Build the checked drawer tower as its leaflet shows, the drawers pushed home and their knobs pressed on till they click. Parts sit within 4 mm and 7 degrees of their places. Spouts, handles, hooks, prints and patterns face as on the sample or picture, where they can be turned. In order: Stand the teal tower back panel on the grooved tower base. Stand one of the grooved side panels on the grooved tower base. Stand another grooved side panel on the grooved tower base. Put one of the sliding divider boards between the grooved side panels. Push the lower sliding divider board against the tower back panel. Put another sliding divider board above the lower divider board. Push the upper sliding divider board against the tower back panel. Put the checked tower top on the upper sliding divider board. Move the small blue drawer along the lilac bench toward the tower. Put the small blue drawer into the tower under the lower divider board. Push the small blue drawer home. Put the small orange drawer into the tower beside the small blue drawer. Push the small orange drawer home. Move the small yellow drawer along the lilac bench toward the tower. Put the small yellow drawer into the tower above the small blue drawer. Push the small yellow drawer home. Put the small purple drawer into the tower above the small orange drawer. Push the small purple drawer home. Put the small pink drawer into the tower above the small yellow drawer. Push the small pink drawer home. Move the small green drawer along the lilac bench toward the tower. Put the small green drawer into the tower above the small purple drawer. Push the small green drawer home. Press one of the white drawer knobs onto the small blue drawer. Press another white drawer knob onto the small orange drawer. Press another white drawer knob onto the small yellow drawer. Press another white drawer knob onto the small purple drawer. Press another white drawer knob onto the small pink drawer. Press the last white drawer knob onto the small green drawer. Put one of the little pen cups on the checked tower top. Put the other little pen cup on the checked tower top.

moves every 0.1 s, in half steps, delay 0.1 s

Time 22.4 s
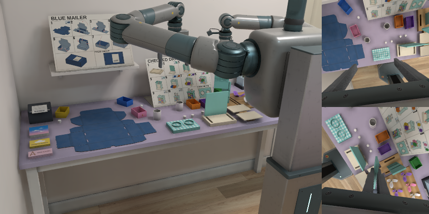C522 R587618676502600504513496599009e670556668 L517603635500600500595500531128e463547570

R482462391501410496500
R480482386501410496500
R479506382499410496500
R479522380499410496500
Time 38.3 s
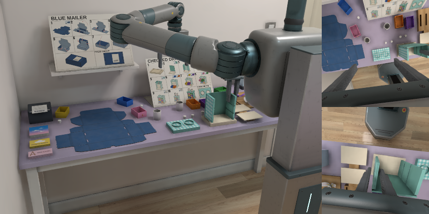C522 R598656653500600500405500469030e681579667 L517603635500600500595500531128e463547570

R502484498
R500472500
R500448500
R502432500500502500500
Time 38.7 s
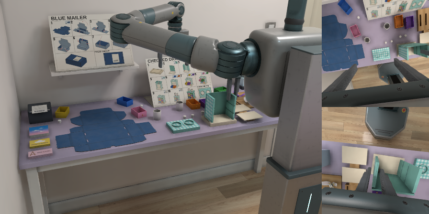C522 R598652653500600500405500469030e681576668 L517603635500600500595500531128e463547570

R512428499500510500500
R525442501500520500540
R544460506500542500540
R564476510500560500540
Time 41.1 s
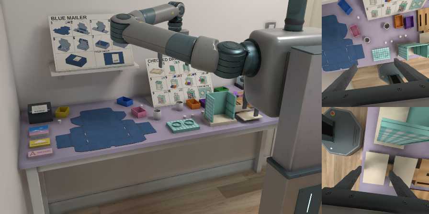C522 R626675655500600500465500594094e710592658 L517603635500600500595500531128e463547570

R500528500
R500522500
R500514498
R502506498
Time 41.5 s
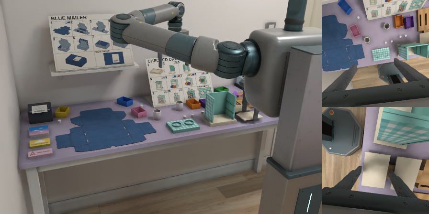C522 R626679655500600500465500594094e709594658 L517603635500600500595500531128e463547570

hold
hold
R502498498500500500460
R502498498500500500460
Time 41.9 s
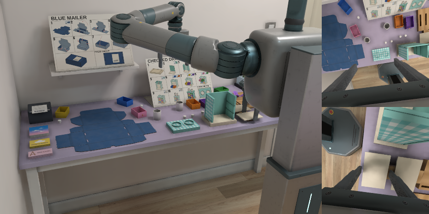C522 R626679655500600500465500594093e709595658 L517603635500600500595500531128e463547570

R500498498500500500460
R500498500500500500490
R500498500500500500490
R502498500500500500490
R502498498
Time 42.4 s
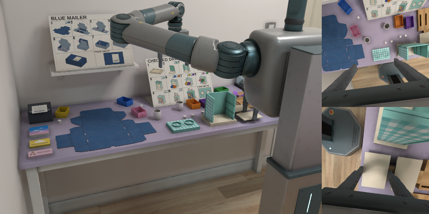C522 R626679655500600500465500594083e709595658 L517603635500600500595500531128e463547570

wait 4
R502486498 L511508504499500496460
R502472498 L521518510496502493460
R502456489 L542540521492504483460
R501452475 L561558533488506476460
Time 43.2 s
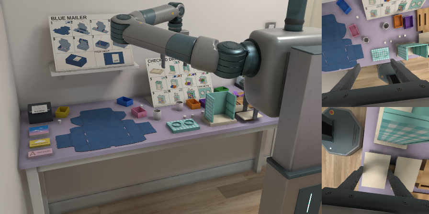C522 R626677655500600500465500594083e709594658 L518604636502600499595498531089e464548571

R502456444 L578574546487506470460
R501464414500502500500 L588584552486508466470
R499472385e477508505 L590588555486508466500e541570573
R492474375e457514510 L590590555486508464500e549574573
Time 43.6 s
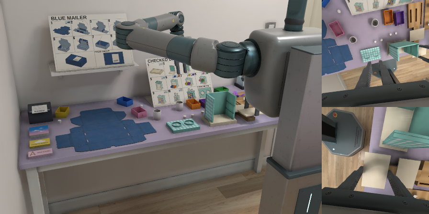C522 R626670647500600500466500594083e710592658 L530616643518598491595485528020e468557581

R467480382498502498500e428522518 L588590556486506466500
R439486401e396530521 L587592556486506466500
R405498435498502498500e369530521 L587592556487506468500
R383506465500502500500 L586592554487506470500
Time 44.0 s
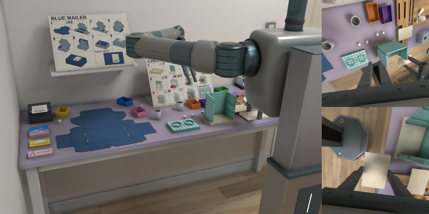C522 R621667627500600500467500594083e698595661 L546632653537591480591468526020e477570593

R375512489500504502500 L587594548490506474500
R379512499 L588596544491504477500
R401510506 L588596537493504479500
R424510509500502502500 L587596532494504483500
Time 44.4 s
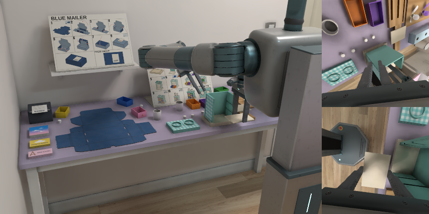C522 R601668623501600500469500595083e675600663 L561649662551581471586455526020e491585605

R455508516 L578592519495502487500
R476506522 L566582503496502491500
R492502518 L544560488499500494500
L528538479
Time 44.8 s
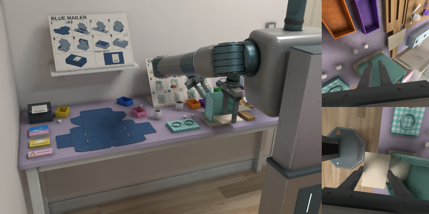C522 R590670627500600500469500595083e666601662 L576667667558574466581448526020e507600611

L512518481
hold
hold
L500500500500500500500
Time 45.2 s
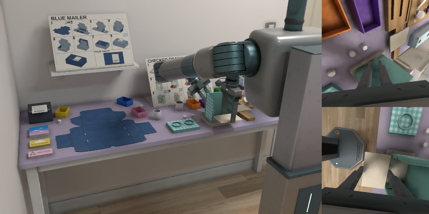C522 R590670627500600500469500595083e666600662 L578671664559574467581447526020e506602610

hold
L502498498
hold
R502498500 L503496493
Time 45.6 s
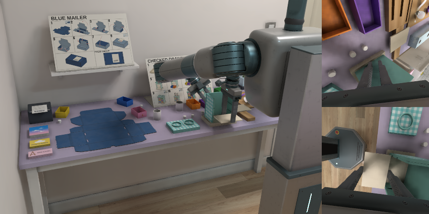C522 R590670627500600500469500595083e666600662 L578671664559574467581447526020e506602610

L503496493
R502498502 L502496491
R501498504 L502496491
R497498507 L502498491
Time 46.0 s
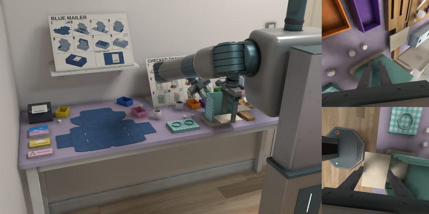C522 R590670628500600500469500595083e667600662 L579671663559574467581447526020e505602609

R496498509
R496498511
R496498511
R498498509
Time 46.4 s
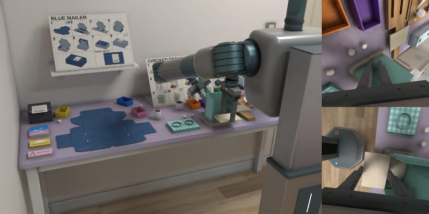C522 R589670629500600500469500595083e667600662 L579671663559574467581447526020e505602609

hold
hold
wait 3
L502496498
hold
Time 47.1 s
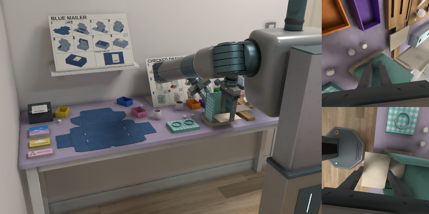C522 R589670630500600500469500595083e667600663 L579671663559574467581447526020e505602609

hold
hold
R497500513
R494500526 L500500498
R487500544
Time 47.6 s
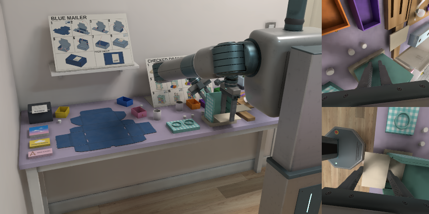C522 R589670631500600500469500595083e667599663 L579670663559574467581447526020e505602609

R483500553502500502500
R483500553
R486500546
R491500531
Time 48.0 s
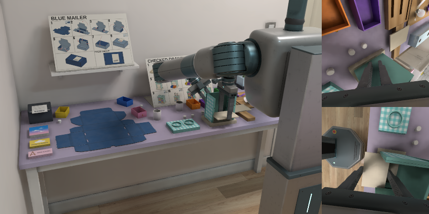C522 R586670638500600500469500595083e667598663 L579671663559574467581447526020e505602609

R496500517502500502510
R499500506502500502509
hold
hold
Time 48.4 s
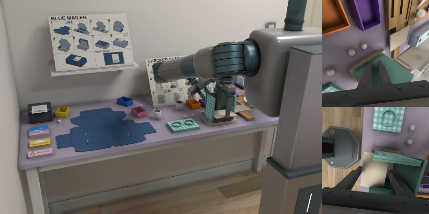C522 R585671642500600500469500595093e667598663 L579671663559574467581447526020e505602609

R502496498
R500486498
R501478496
R506476480
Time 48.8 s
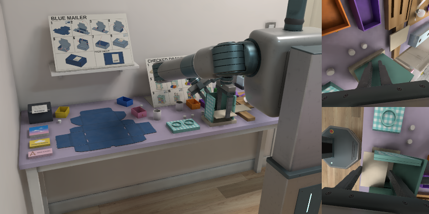C522 R585669642499600501469499595092e667597664 L579671663559574467581447526020e505602609

R512484462500498500460
R519494440500500500460
R524502427500500500460e497512497
R523506431500500500468
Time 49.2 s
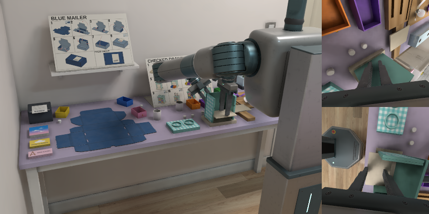C522 R587667637499600501469499595052e667597664 L579671663559574467581447526020e505602609

R517504449
R510502471
hold
hold
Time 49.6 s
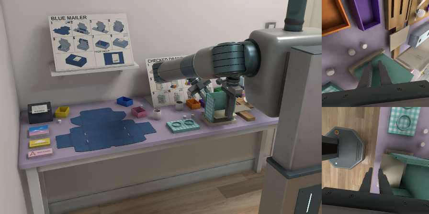C522 R590668627499600501469499595020e667599663 L579671663559574467581447526020e505602609

R500498498498500498480
hold
R500498498500500500500
R502504498
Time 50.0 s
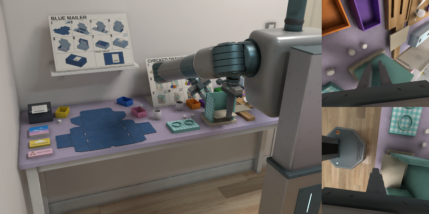C522 R590668627500600500469500595000e666599663 L579671663559574467581447526020e505602609

R502512498
R502516498
R502516500
R498510509
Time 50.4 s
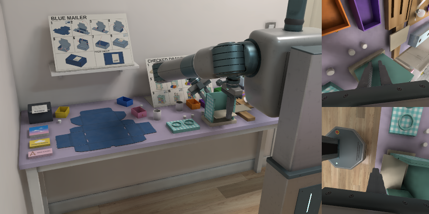C522 R590670627499600500469499595000e667600663 L579671663559574467581447526020e505602609

R494506520
R488500536
R485498544
R486496546 L503500495
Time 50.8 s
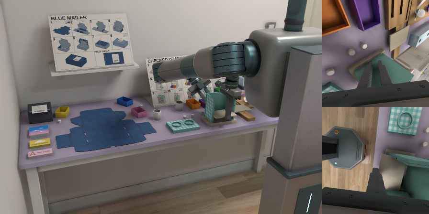C522 R589672630500600500469500595000e667600663 L579671663559574467581447526020e505602609

R488498540 L505500493
R491498531 L506502488
R493498524 L507504484
L507502484500502498500
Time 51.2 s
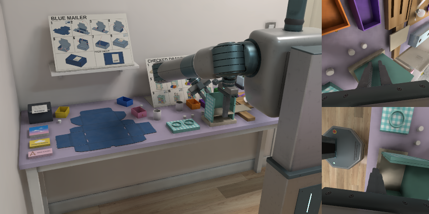C522 R587672636500600499469500595000e667599663 L579671663559574467581447526020e505602609

R495498515 L509502484
hold
hold
R498498509 L506500488
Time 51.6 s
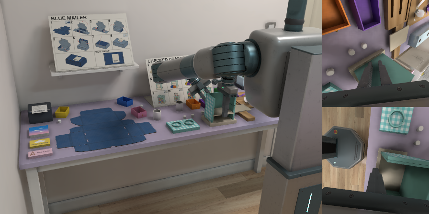C522 R587672636500600498468502595000e667599663 L579671662559574468581446525020e504602608

R499498504 L505500493
R500498500 L502498498
R502498498 L500496502
R501498496
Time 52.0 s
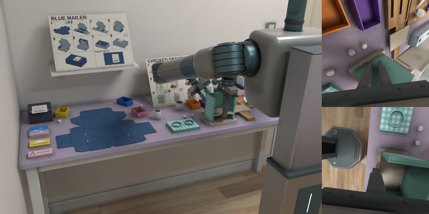C522 R587672636500600499469501595000e667599663 L579671663559573467581446525020e505602609

hold
hold
R502498498
hold
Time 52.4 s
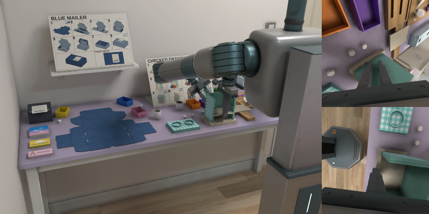C522 R587672636499600500469500595000e667599663 L579671663559573466581446525020e505602609

R502496498
R505492487
R509484477
R513468477
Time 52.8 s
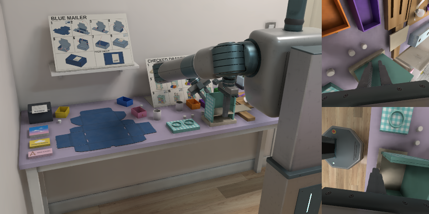C522 R588671634499600500469499595000e667599663 L579671663559573466581446525020e505602609

R515448486500500500540
R517420504500498500540
R521396520500496498540
R525382537500496498540
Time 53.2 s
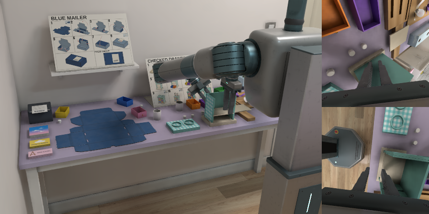C522 R590659634499600501468499595055e669592665 L579671663559573466580446525020e505602609

R531384548500496498539
R543410570
R553444589
R561486605e587478497
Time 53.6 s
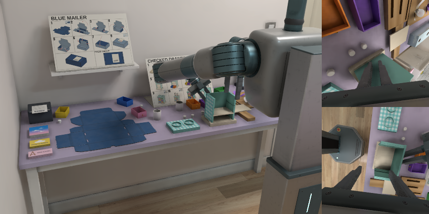C522 R596643643500600500466499594094e675582667 L579671663559573466580446525020e505602609

R564518611500502500500e586496491
R561550605
R557574596500500500500
R552590585
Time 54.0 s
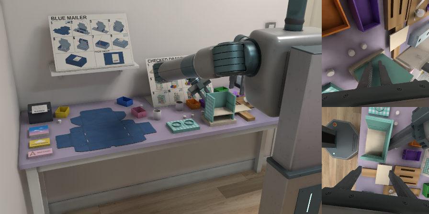C522 R607647662500600500467500594094e690580666 L579671663559573466581446525020e505602609

R549598579502498500500
R542598568
R536594558502498500500
R522574536
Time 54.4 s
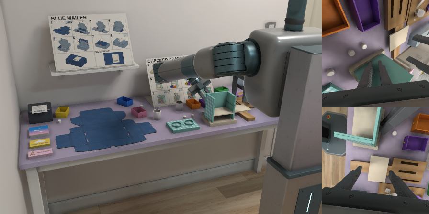C522 R615666677500600499466501594094e699589662 L579671663559573466581446525020e505602609

R512554518
R503528503
hold
hold
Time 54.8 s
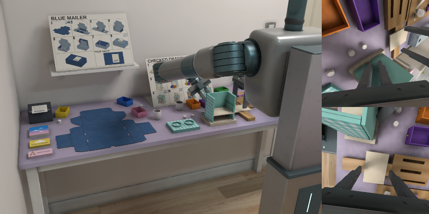C522 R617673680500600500465500594094e699592661 L579671663559573466581446525020e505602609

hold
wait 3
R497498497
hold
hold
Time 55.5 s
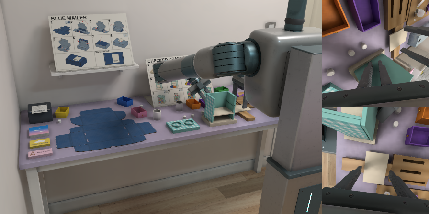C522 R617673680500600500465500594094e699592661 L579671663559573466581446525020e505602609

hold
R500506498
R500514498
R502524498
R502528498
